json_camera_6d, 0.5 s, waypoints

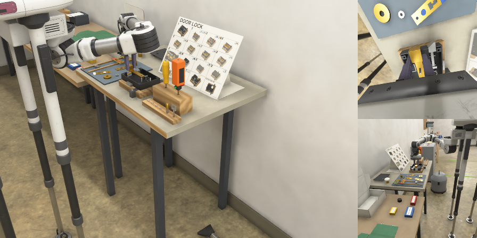R -231 -251 1835, 0 86 51, 78 -32 54, 25. Base. Camera 1691, 0 -86 -51
{"arm": {"position": [-0.231, -0.251, 1.835], "rotation": [-0.624, -0.400, 0.671, 0.781, -0.317, 0.538], "gripper": 0.025}, "base": [0.000, 0.000, 0.000]}

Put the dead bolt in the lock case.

{"arm": {"position": [-0.230, -0.242, 1.840], "rotation": [-0.631, -0.394, 0.668, 0.776, -0.320, 0.544], "gripper": 0.000}, "base": [0.000, 0.000, 0.000]}
